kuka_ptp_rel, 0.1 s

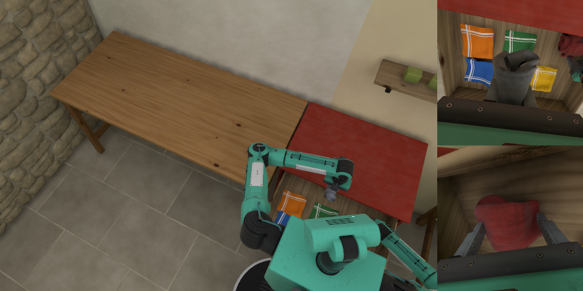R joints 33 48 -73 102 24 -60 155, 524 -256 675, 41 0 -91, -91 -1 -41, 87. L joints 70 23 -78 108 74 -99 82, 500 27 951, 0 0 -100, -1 -100 0, 24. Torso joints 668. Base. Camera -273 174 2385, 45 27 -85, 47 -88 -4

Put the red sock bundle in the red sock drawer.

R: PTP_REL {A1 0.02, A2 0.31, A3 0.15, A4 0.64, A5 0.12, A6 -0.37, A7 0.03}
R: GRIP(91.9)
L: GRIP(21.6)
